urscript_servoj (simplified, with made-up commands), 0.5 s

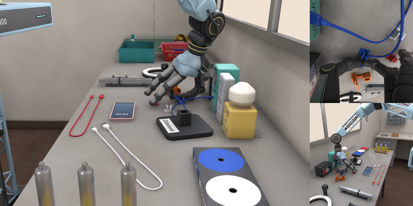R joints 25 70 49 99 -49 52 -163, 648 154 6, -27 13 -95, -85 -49 17, 0, tips 0 -11 158, 30 109 169, 0 11 161, -30 108 169. Torso joints 577. Camera 722 -829 351, -15 93 -34, 99 16 1
servoj([0.4282, 1.2149, 0.8586, 1.7331, -0.8529, 0.9096, -2.8433])
rq_move(255)
set_thumb([0.000, -0.011, 0.158])
set_index([0.030, 0.109, 0.169])
set_middle([0.000, 0.011, 0.161])
set_ring([-0.030, 0.108, 0.169])
set_torso([0.577])

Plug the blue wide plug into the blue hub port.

servoj([0.3726, 1.1956, 0.8526, 1.7568, -0.9120, 0.9262, -2.8892])
set_thumb([0.000, -0.010, 0.157])
set_index([0.030, 0.107, 0.170])
set_middle([0.000, 0.005, 0.158])
set_ring([-0.030, 0.106, 0.171])
